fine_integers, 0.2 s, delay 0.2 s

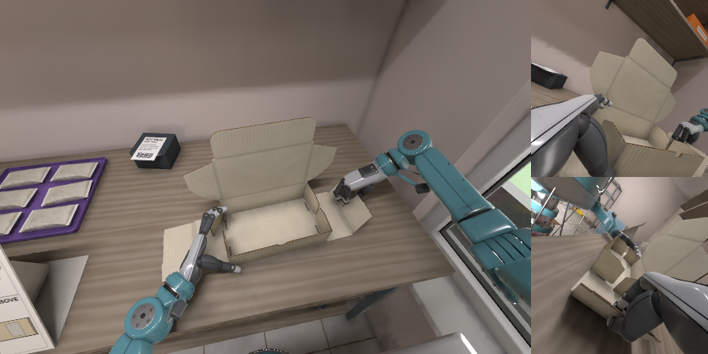R 470 -313 36, 1 17 -99, 7 98 17, 0, tips 16 33 123, 21 45 124, 6 48 122. L 399 3 62, 17 -96 -23, -96 -11 -26, 96, tips -21 13 113, 21 -129 107, 0 -139 103. Base. Head -11 48. Camera 146 -15 557, 66 -13 -74, -20 -98 0
47050,-31317,3572,1169,31225,2709,0,1603,3264,12251,2075,4455,12362,573,4766,12206,39894,255,6214,13883,-15125,13715,9600,-2141,1265,11271,2097,-12948,10696,-10,-13877,10284,0,0,0,-1993,8341

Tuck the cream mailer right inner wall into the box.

47115,-31264,3659,1144,31264,2491,0,1928,6429,10775,1745,2064,10864,523,3691,11817,39983,327,5732,13943,-14780,13496,9600,-2134,1031,11400,2104,-12962,10687,-905,-13425,10512,-2,16,4,-1979,8337
